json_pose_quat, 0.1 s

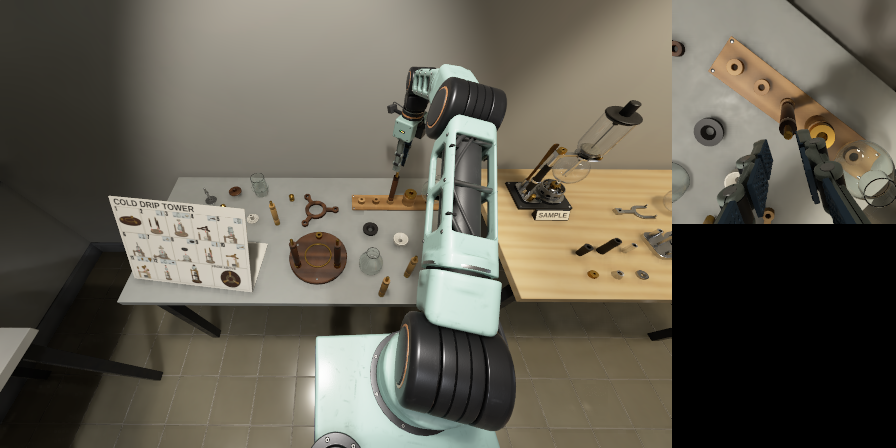R 691 -118 946, -2 0 -100, 77 -64 -1, 28. Base. Camera -7 132 1575, 58 -2 -82, -4 -100 0
{"arm": {"position": [0.691, -0.118, 0.946], "rotation": [0.005, -0.906, -0.423, 0.006], "gripper": 0.028}, "base": [0.000, 0.000, 0.000]}

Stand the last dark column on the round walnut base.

{"arm": {"position": [0.695, -0.120, 0.946], "rotation": [0.001, -0.906, -0.423, 0.003]}}
